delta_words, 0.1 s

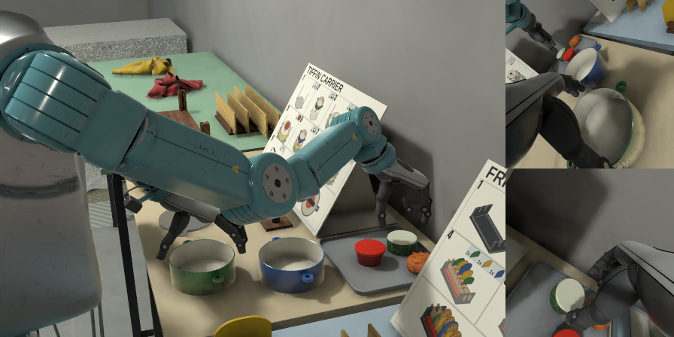R 269 543 1031, 0 100 0, 99 0 10, 46, tips 15 5 124, 15 88 125, 6 44 74. L -113 563 960, 0 100 0, -99 0 -13, 96, tips 15 26 114, 21 -119 116, 4 -120 116. Base. Camera 614, -1 38 92, 100 4 0

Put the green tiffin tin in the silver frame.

R right 0 close 1t500501500i500500500m500500500 L down 9 tipaway 0t500500500i500500500m500500500
